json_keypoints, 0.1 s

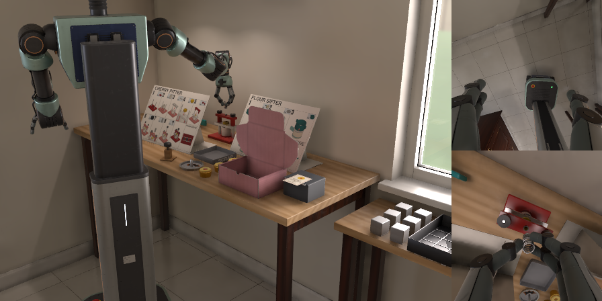R 450 -656 195, -4 -3 -100, -68 -73 5, 8, tips 0 -13 145, 12 13 146, -12 11 146. L 472 211 159, 0 0 -100, 0 -100 0, 126, tips 0 75 145, 12 -74 147, -12 -74 147. Base. Camera -1878 270 796, 88 -35 -32, -37 -93 -1
{"right": {"points": [454.9, -652.3, 315.0, 459.7, -645.4, 194.5, 440.7, -665.9, 195.8], "thumb": [0.0, -13.4, 144.6], "index": [11.5, 12.8, 146.0], "middle": [-11.5, 10.7, 146.2]}, "left": {"points": [472.7, 211.0, 278.6, 472.5, 138.1, 158.5, 472.5, 284.2, 158.7], "thumb": [0.0, 75.1, 145.4], "index": [11.5, -74.1, 146.5], "middle": [-11.5, -74.1, 146.5]}, "base": [0.0, 0.0, 0.000]}

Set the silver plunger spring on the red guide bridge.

{"right": {"points": [454.0, -652.9, 314.2, 456.3, -649.4, 193.8, 442.7, -664.1, 194.8], "thumb": [0.0, -5.5, 141.7], "index": [11.5, 5.9, 143.2], "middle": [-11.5, 6.1, 144.5]}, "left": {"points": [472.4, 211.1, 278.7, 472.2, 138.2, 158.6, 472.2, 284.3, 158.8]}, "base": [-0.2, -0.1, 0.000]}
